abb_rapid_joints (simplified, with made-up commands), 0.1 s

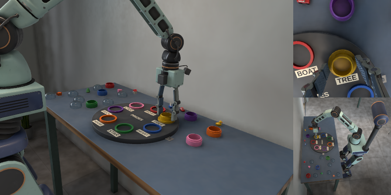R joints 26 47 1 91 0 42 -25, 521 -237 51, 0 0 -100, -1 -100 0, 64. Torso joints 416. Base. Camera -142 -792 412, 66 67 -33, 72 -69 4
MoveAbsJ [26.3,47.2,0.6,91.2,-0.5,41.6,-25.0], v10, fine, tool0;
g_MoveTo 64.2;
Set_torso [416.2];
Set_base [0.0,0.0,0.0];

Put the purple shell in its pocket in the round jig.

MoveAbsJ [26.2,46.8,0.6,90.7,-0.4,42.5,-25.0], v20, fine, tool0;
Set_base [-0.2,0.0,0.0];
